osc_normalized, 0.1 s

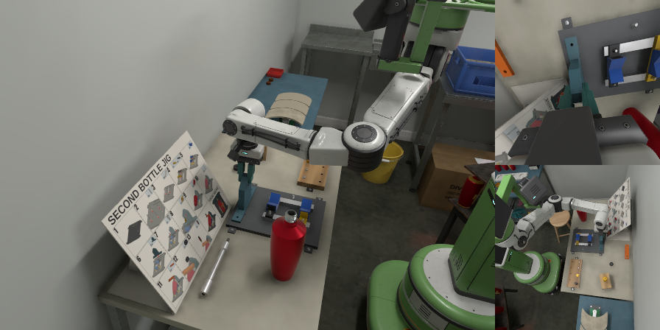R 770 219 124, 0 0 -100, -100 0 0, 20. Base. Camera 530 1092 797, 22 -79 -57, -96 -29 4

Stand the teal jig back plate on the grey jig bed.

[0.001, 0.001, -0.005, -0.005, -0.004, 0.001, 0.16, 0.000, 0.000, 0.000]
